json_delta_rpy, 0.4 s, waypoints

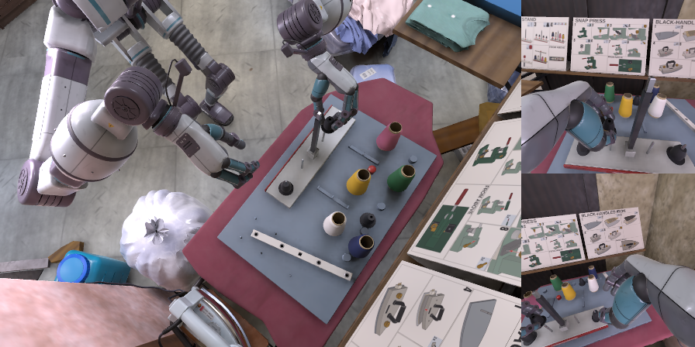R 718 -241 1058, 25 52 -82, 90 -43 0, 38, tips 22 29 153, 34 87 155, 9 88 155. L 775 9 938, 27 -48 -84, -91 -41 -6, 19, tips 21 -38 153, 34 -76 155, 9 -77 154. Base. Camera 978 -395 1736, -28 20 -94, 74 67 -8

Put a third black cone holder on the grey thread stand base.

{"right": {"position": {"x": 0.1, "y": -0.1, "z": -0.3}, "thumb": {"thumb_x": 0.0, "thumb_y": 0.1, "thumb_z": 0.0}, "middle": {"middle_x": 0.0, "middle_y": 0.3, "middle_z": 0.0}}, "left": {"position": {"x": -4.9, "y": -7.5, "z": -7.1}, "rotation": {"roll": 0.0, "pitch": 0.4, "yaw": -2.4}, "grip": 0.03, "thumb": {"thumb_x": 1.1, "thumb_y": -12.0, "thumb_z": -3.1}, "index": {"index_x": -2.0, "index_y": 8.0, "index_z": -2.0}, "middle": {"middle_x": -0.3, "middle_y": 4.3, "middle_z": -1.8}}}
